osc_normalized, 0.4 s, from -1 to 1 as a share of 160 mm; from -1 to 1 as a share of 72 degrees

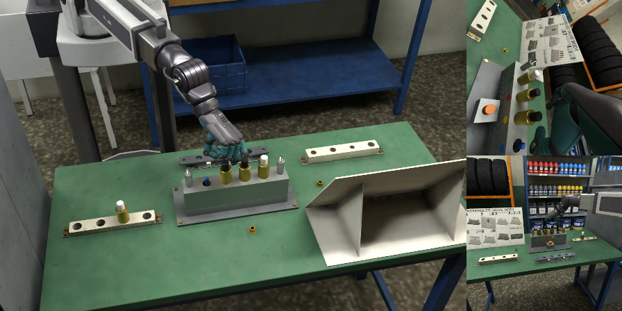R 647 282 166, 24 -22 -95, 64 77 -1, 18, tips 17 22 105, 17 74 105, 6 35 83, -8 30 74, -18 31 66. Base. Camera 1531 130 1014, -72 14 -68, 21 98 -1

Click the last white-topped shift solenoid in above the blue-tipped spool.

[0.179, -0.492, 0.023, 0.001, 0.002, 0.077, 0.59, 0.000, 0.000, 0.000, 0.000, 0.000, 0.000, 0.001, 0.005, 0.009, -0.003, 0.007, 0.018, 0.000, 0.004, 0.014, 0.000, 0.000, 0.000]
